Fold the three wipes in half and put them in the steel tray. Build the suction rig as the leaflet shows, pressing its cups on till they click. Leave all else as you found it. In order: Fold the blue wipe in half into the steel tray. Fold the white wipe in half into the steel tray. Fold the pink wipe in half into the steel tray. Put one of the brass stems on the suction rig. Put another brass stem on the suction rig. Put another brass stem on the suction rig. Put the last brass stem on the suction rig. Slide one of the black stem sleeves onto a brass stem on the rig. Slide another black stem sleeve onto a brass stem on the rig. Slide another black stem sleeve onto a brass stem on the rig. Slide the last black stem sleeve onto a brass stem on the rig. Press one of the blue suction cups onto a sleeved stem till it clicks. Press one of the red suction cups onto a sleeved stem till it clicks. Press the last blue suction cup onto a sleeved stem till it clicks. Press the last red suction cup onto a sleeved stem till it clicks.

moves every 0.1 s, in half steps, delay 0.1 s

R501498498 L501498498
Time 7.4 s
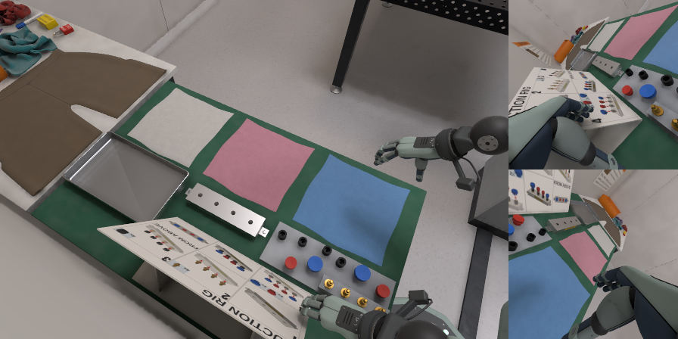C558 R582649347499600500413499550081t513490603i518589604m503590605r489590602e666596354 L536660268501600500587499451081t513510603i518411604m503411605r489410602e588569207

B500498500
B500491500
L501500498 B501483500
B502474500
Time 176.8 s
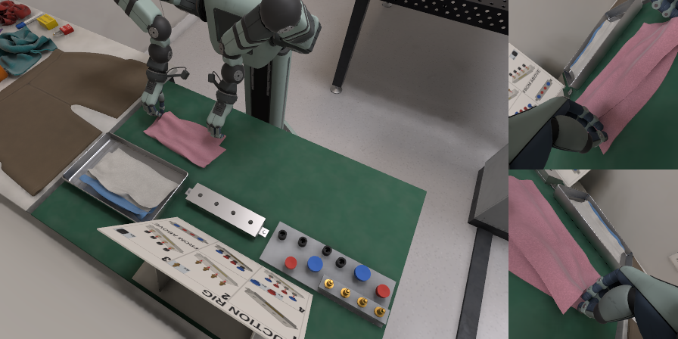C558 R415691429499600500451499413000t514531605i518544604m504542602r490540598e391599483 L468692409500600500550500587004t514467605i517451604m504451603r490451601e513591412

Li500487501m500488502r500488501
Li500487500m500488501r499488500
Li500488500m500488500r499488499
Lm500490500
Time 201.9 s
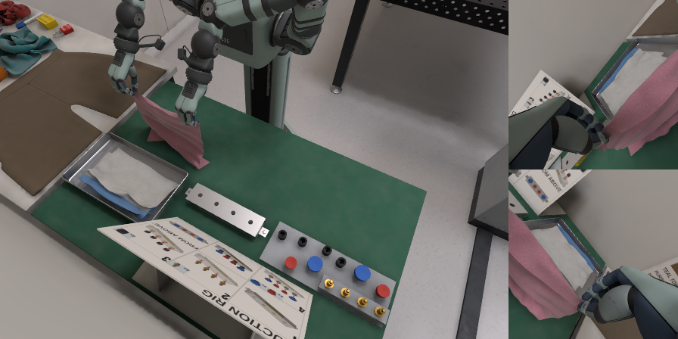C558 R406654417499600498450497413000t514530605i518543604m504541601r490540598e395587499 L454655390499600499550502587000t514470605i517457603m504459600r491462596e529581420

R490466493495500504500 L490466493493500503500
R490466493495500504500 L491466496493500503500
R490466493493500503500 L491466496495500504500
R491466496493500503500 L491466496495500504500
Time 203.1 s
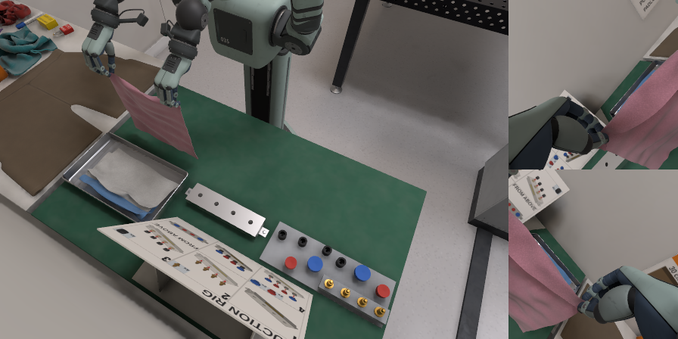C558 R398632413492599486451484414000t514530605i518544604m504541601r490540598e397583505 L446633386493599487549515586000t514470605i517457603m504459600r491462596e527576428

R494474501495500504500 L494474501496500502500
R494480501 L494478501496500502500
R497484501497500501500 L496486502
L501492503
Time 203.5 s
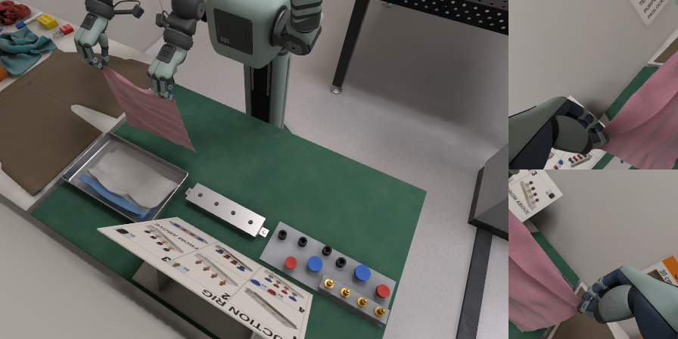C558 R396626413490598484451481415000t514530605i518544604m504541601r490540598e398582507 L444627386491598484549519585000t514470605i517457603m504459600r491462596e526575430

hold
hold
L503500499
hold
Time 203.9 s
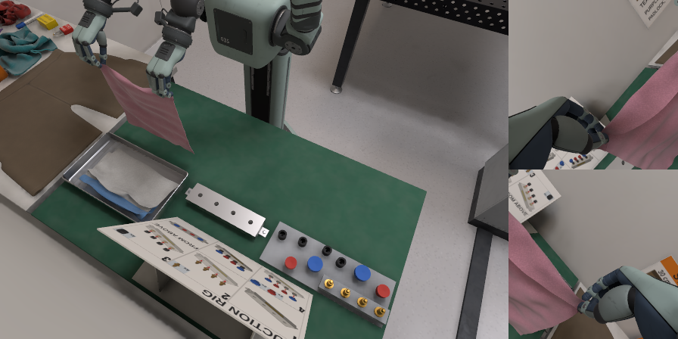C558 R396625412490598483451480415000t514530605i518544604m504541601r490540598e398582507 L444626386490598483549519585000t514470605i517457603m504459600r491462596e526574431

hold
hold
hold
hold
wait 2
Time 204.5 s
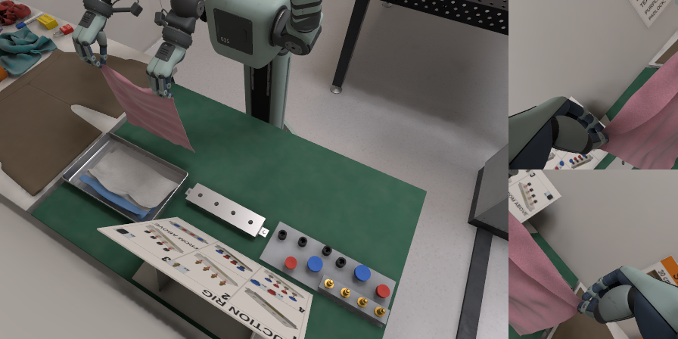C558 R396625413490598483451480415000t514530605i518544604m504541601r490540598e398582507 L444627386490598484549519585000t514470605i517457603m504459600r491462596e526575430

R496498495 L498498496
R492498487 L493498488
R487498480 L487498480
R483500475500498500500 L483498475497500501500e479512484
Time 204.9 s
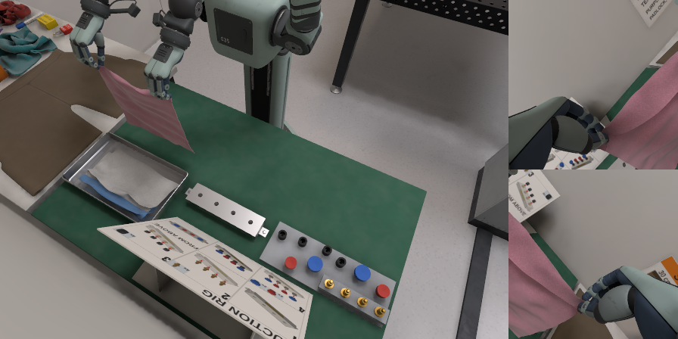C558 R394625411490598483451480415000t514530605i518544604m504541601r490540598e398582506 L442626384491598483549519585000t514470605i517457603m504459600r491462596e525575430

R483500472 L483500475
R483500472 L483500475
R485498476 L486498474
R488500475 L488500475
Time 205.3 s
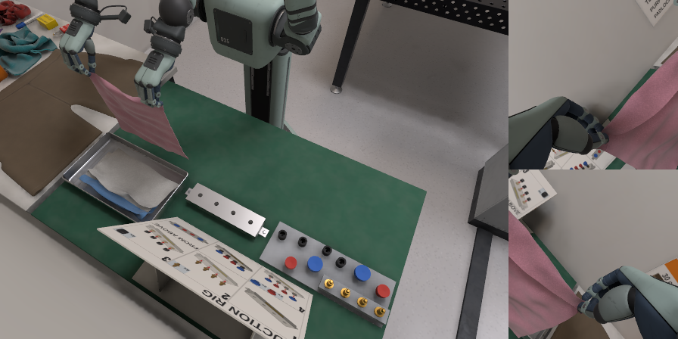C558 R390626404490598483452480415000t514530605i518544604m504541601r490540598e398583501 L438626378491598482549520585000t514470605i517457603m504459600r491462596e520577427

R488506475 L488508478
R488514475 L488514478
R489520476 L488520475
R490526479 L488524478
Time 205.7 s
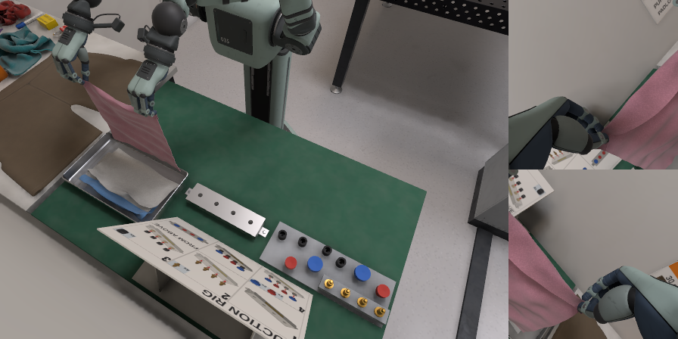C558 R387628399490598483452480415000t514530605i518544604m504541601r490540598e398584496 L435629372490598482549520585000t514470605i517457603m504459600r491462596e517579425

R490526482 L490526482
R493526486 L493526486
R494526487 L494528487
R494528487 L494528487
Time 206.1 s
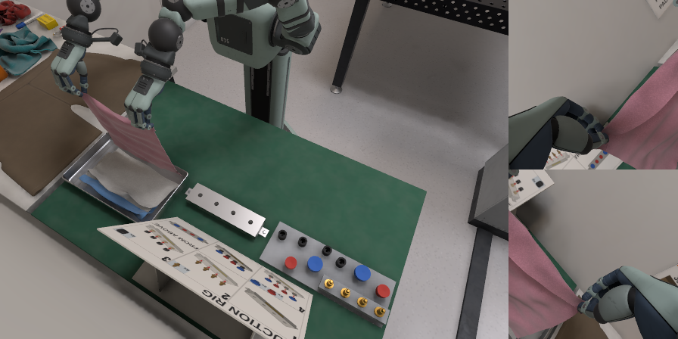C558 R384634394490598483452480415000t514530605i518544604m504541601r490540598e397587492 L433635368490598482549520585000t514470605i517457603m504459600r491462596e513582422

R493526486 L494528484
R492526483 L490524482
R490524482 L490524482
R490524482 L490524482
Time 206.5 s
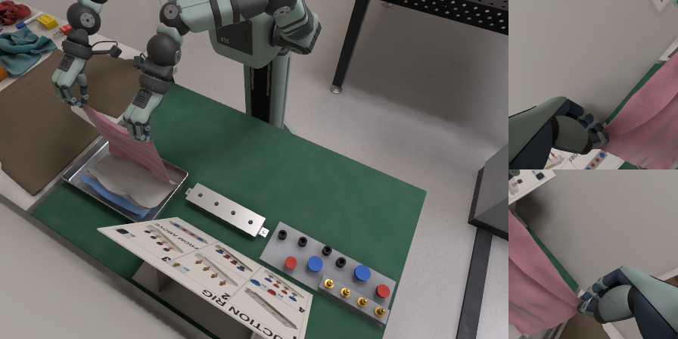C558 R382640391490598483452480415000t514530605i518544604m504541601r490540598e396590489 L430641364490598482549520585000t514470605i517457603m504459600r491462596e511585420

R490522482 L490522482
R490522479 L490522479
R490522479 L490522479
R490522479 L490522479
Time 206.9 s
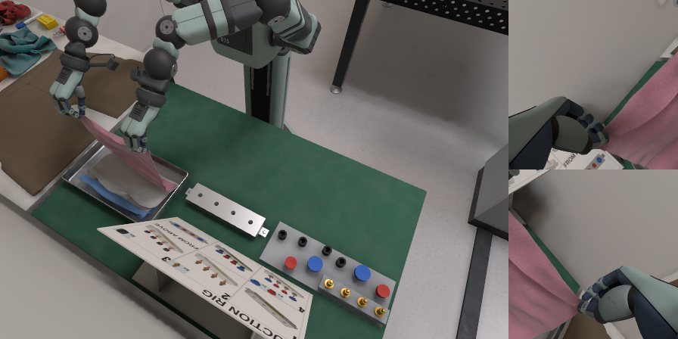C558 R380645386489598483452480415000t514530605i518544604m504541601r490540598e396593485 L428646359490598482549520585000t514470605i517457603m504459600r491462596e507589417

R490520479498500499500 L490522479
R490520479 L490522479
R489522481 L490522479
R490522479500500500500 L490522479
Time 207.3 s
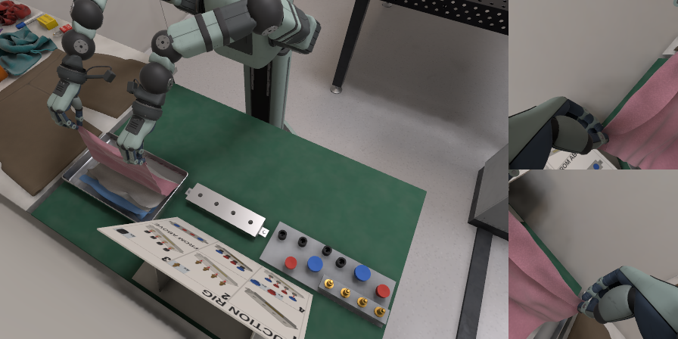C558 R377650381490598482452480415000t514530605i518544604m504541601r490540598e396596480 L425651354490598482549520585000t514470605i517457603m504459600r491462596e503593415

R490524479 L489522481
R492524480 L490524482
R490522482 L490524482
R490522482 L490522482
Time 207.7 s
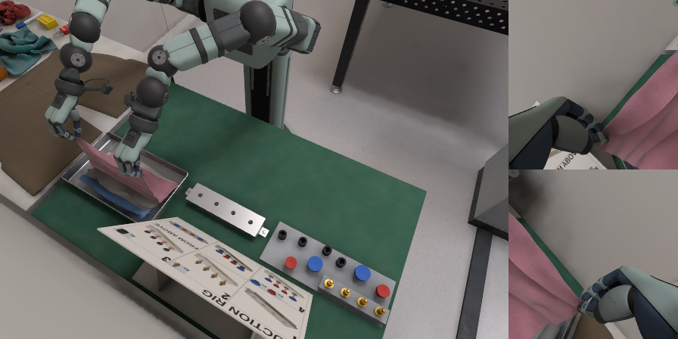C558 R374656376490598483452480415000t514530605i518544604m504541601r490540598e396600475 L422657350490598482549520585000t514470605i517457603m504459600r491462596e499599413

R490522482 L490522482
R489522481 L492522480
R490522479 L492522480
R492522480 L490524482
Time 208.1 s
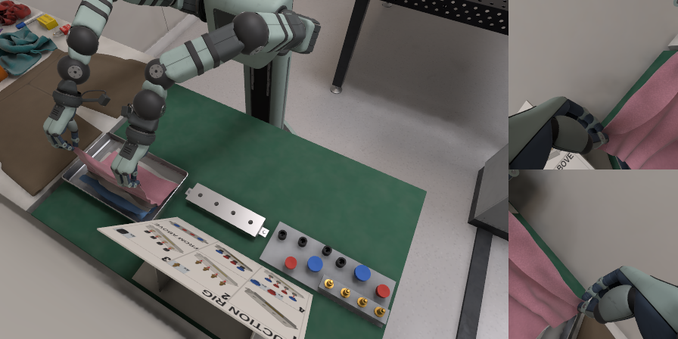C558 R371661372490598483452480415000t514530605i518544604m504541601r490540598e397605470 L420662345490598482549520585000t514470605i517457603m504459600r491462596e495604412

R491522485 L492522483
R494518487 L493516486
R495512490 L495512492
R497508493 L499508494
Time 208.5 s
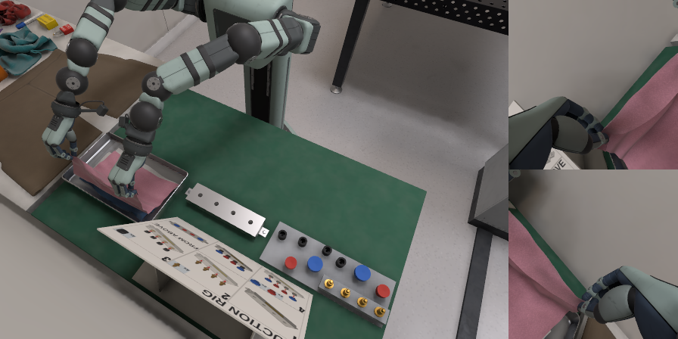C558 R369666368490598483452480415000t514530605i518544604m504541601r490540598e399610466 L417666341490598482549520585000t514470605i517457603m504459600r491462596e491610411

hold
hold
hold
L503500502
hold
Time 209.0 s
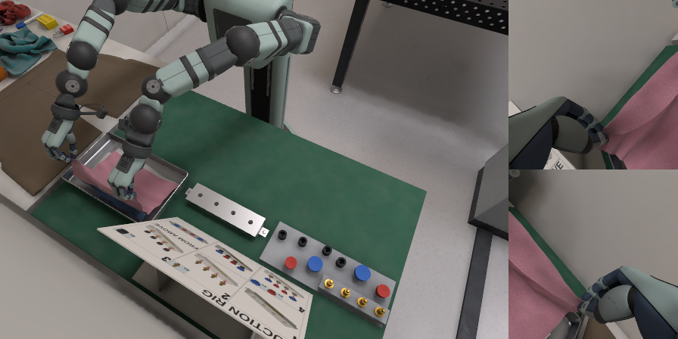C558 R369666367490598483452480415000t514530605i518544604m504541601r490540598e399611465 L417667340490598482549520585000t514470605i517457603m504459600r491462596e490612411

hold
hold
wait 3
R505500508501500498500 L507498507503500499500
R508500513502500497500 L510500514
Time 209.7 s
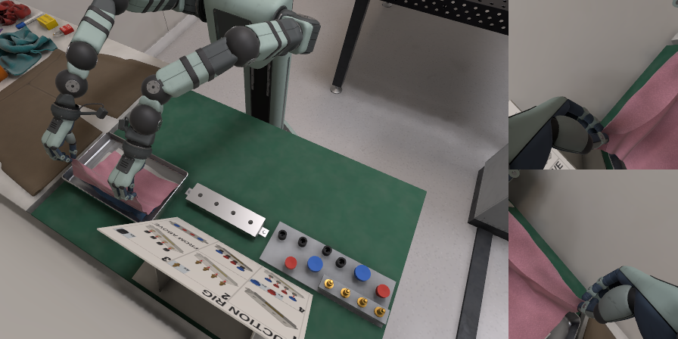C558 R369667367490598483452480415000t514530605i518544604m504541601r490540598e399611465 L417667340490598482549520585000t514470605i517457603m504459600r491462596e490612411

R513500520504500498500e492502505 L514500519504500498500
R517500525504500498500 L518502524505500496500
R517504525505500496500 L520504525507500497500
R517506525507500497500 L517508525506500499500
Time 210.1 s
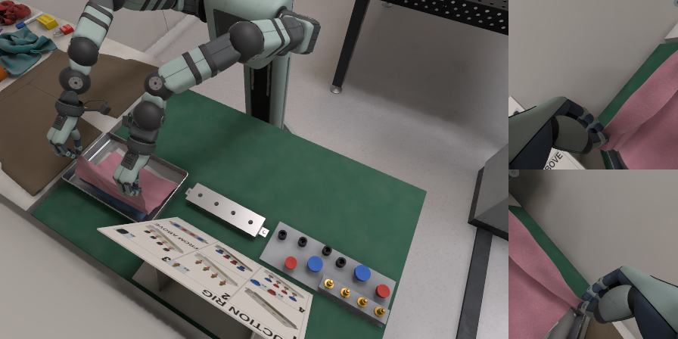C558 R371667371492599485451483414000t514530605i518544604m504541601r490540598e397610467 L420668344492599486549516586000t514470605i517457603m504459600r491462596e493609411

R515508524507500497500 L518508524504500498500
R515508524505500496500 L516508523505500496500
R515508524504500498500 L516510523507500497500
R514510523504500498500 L514512523507500497500
